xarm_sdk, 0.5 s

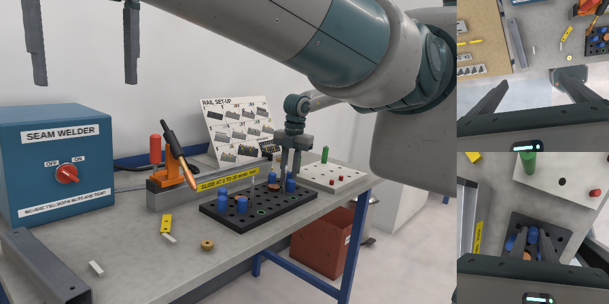R 492 -197 43, 0 0 -100, -99 -17 0, 28. L 419 510 398, 0 0 -100, 0 -100 0, 128. Base. Camera -98 726 444, 67 -69 -28, -71 -71 6
right.set_servo_cartesian([492.0, -197.0, 42.6, 179.9, 0.0, -80.4])
right.set_gripper_position(183)
left.set_servo_cartesian([419.5, 509.7, 398.4, 179.9, 0.1, 0.0])
left.set_gripper_position(850)
base.move(0.0, 0.0, 0.0)

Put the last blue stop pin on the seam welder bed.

right.set_servo_cartesian([491.2, -196.9, 33.8, 180.0, 0.1, -80.4])
right.set_gripper_position(117)
left.set_servo_cartesian([419.4, 509.5, 398.6, 180.0, 0.1, 0.0])
